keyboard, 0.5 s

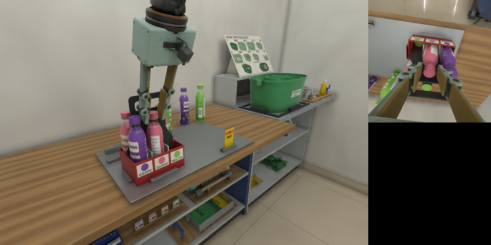R -94 170 538, -23 93 29, -79 0 -62, 41. Camera 383, -1 35 94, 100 3 0

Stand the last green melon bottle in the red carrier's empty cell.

> d21 r72 w5 e3 z15
